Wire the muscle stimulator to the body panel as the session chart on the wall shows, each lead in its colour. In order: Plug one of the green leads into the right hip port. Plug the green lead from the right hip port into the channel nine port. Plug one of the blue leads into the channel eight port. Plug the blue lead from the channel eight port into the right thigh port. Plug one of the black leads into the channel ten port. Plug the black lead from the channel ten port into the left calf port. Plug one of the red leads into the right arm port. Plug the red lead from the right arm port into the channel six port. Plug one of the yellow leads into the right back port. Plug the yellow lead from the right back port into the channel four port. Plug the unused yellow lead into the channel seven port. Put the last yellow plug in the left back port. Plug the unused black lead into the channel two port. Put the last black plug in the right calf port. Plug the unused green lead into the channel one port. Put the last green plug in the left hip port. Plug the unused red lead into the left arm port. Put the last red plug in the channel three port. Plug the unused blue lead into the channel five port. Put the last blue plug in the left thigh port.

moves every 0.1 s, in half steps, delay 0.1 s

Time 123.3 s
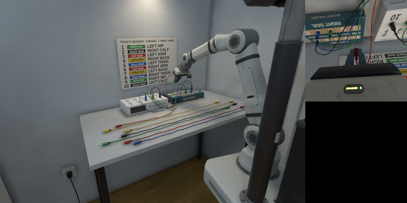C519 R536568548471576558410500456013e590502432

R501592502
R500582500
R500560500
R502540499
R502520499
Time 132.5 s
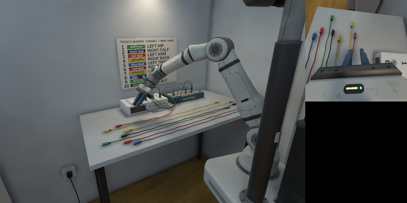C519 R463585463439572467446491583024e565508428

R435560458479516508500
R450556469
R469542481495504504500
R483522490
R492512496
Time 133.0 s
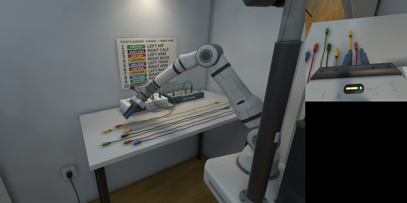C519 R451597455432564464454500589024e557514429

hold
hold
R484512492
R468524484500498500500
R460534479
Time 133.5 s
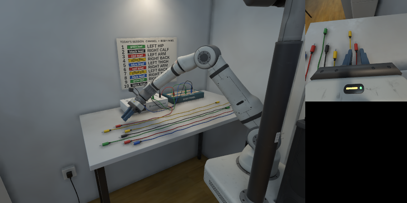C519 R446601452432564464453500588024e554516430

R464534482
R475530486
R483522490
R492510496
hold
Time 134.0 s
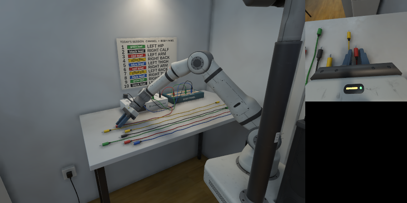C519 R441606450432564464453500588024e549520430

R500502500
R500502500500500500476
hold
hold
hold
hold
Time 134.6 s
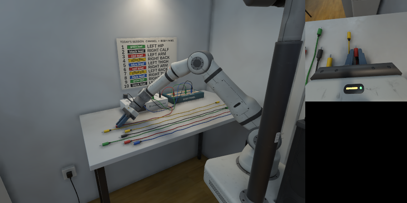C519 R441606450432564463453500588013e549520430

hold
R514482509503498498500
R530462520508494497500
R543442528516488495500
R544440530526482491500
R538442529532478489500
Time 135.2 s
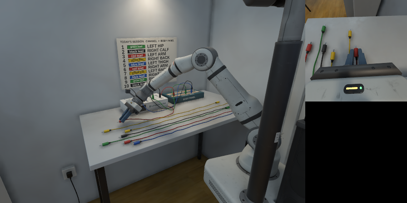C519 R448597455437570466446493584013e555515429

R534446527535476490500
R532452524532476489500
R531454522532476489500
R529454523532476489500
R530454520535476490500
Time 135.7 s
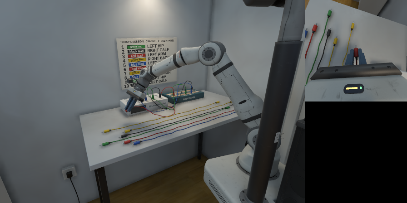C519 R456585461450583476429477566013e560510426

R531452522533476488500
R530450520532476489500
R531454522532476489500
R529454523533476491500
R526456526535476490500
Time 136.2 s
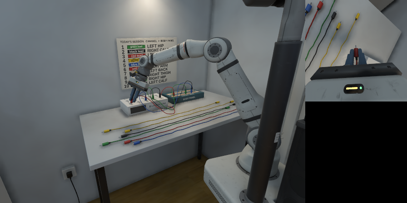C519 R464573467461592492415468542013e565507422

R521458532533476488500
R513462538532478489500
R505464544532478489500
R497472547533476491500
R491476549535476490500
